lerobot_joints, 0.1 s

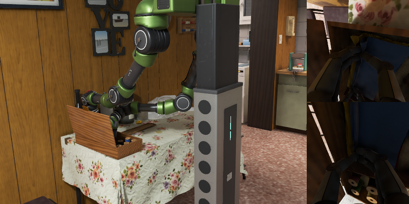R joints -29 13 77 60 -60 105, 500 159 42, 3 41 -91, -7 -91 -41, 0, tips 0 -6 145, 12 5 147, -12 5 145. L joints -10 38 48 16 -84 94, 675 146 42, 3 40 -92, -6 -91 -40, 0, tips 0 12 143, 12 0 145, -12 -1 145. Torso joints 634. Base. Camera -790 1243 647, 64 -74 -22, -76 -65 -3
{"right_j1.pos": -28.9, "right_j2.pos": 13.1, "right_j3.pos": 76.5, "right_j4.pos": 60.2, "right_j5.pos": -60.4, "right_j6.pos": 105.4, "right_grip.pos": 0, "right_thumb_x.pos": 0.0, "right_thumb_y.pos": -6.4, "right_thumb_z.pos": 144.7, "right_index_x.pos": 11.5, "right_index_y.pos": 4.8, "right_index_z.pos": 146.7, "right_middle_x.pos": -11.5, "right_middle_y.pos": 4.8, "right_middle_z.pos": 145.4, "left_j1.pos": -9.6, "left_j2.pos": 37.8, "left_j3.pos": 47.7, "left_j4.pos": 16.2, "left_j5.pos": -83.6, "left_j6.pos": 94.0, "left_grip.pos": 0, "left_thumb_x.pos": 0.0, "left_thumb_y.pos": 11.9, "left_thumb_z.pos": 143.4, "left_index_x.pos": 11.5, "left_index_y.pos": -0.5, "left_index_z.pos": 145.0, "left_middle_x.pos": -11.5, "left_middle_y.pos": -0.7, "left_middle_z.pos": 144.6, "t1.pos": 633.8, "forward.pos": 0.0, "left.pos": 0.0, "turn_left.pos": 0.0}

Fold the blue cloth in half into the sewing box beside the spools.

{"right_j1.pos": -29.0, "right_j2.pos": 13.1, "right_j3.pos": 76.3, "right_j4.pos": 60.2, "right_j5.pos": -60.2, "right_j6.pos": 105.3, "right_grip.pos": 0, "right_thumb_x.pos": 0.0, "right_thumb_y.pos": 13.0, "right_thumb_z.pos": 133.7, "right_index_x.pos": 11.5, "right_index_y.pos": -11.6, "right_index_z.pos": 138.2, "right_middle_x.pos": -11.5, "right_middle_y.pos": -8.4, "right_middle_z.pos": 138.9, "left_j1.pos": -9.5, "left_j2.pos": 37.7, "left_j3.pos": 47.6, "left_j4.pos": 16.2, "left_j5.pos": -83.4, "left_j6.pos": 93.9, "left_grip.pos": 0, "left_thumb_x.pos": 0.0, "left_thumb_y.pos": -4.2, "left_thumb_z.pos": 135.7, "left_index_x.pos": 11.5, "left_index_y.pos": 11.5, "left_index_z.pos": 138.6, "left_middle_x.pos": -11.5, "left_middle_y.pos": 10.5, "left_middle_z.pos": 138.9, "t1.pos": 633.8, "forward.pos": 0.0, "left.pos": -0.2, "turn_left.pos": 0.0}
